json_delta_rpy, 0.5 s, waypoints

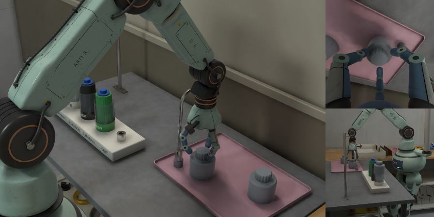R 457 -217 909, -1 0 -100, 54 84 -1, 58, tips 0 -37 146, 32 18 147, -32 18 146. Base. Camera -549 -625 1647, 77 41 -49, 48 -88 0

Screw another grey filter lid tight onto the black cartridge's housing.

{"arm": {"position": {"x": 0.0, "y": 0.0, "z": -4.0}, "rotation": {"roll": -0.2, "pitch": -0.1, "yaw": -0.4}, "grip": 0.34, "thumb": {"thumb_x": 0.0, "thumb_y": 5.0, "thumb_z": 0.0}, "index": {"index_x": -4.0, "index_y": -2.0, "index_z": 0.0}, "middle": {"middle_x": 4.0, "middle_y": -2.0, "middle_z": 0.0}}, "base": {"forward": -0.5, "left": 0.0, "turn_left": 0.0}}
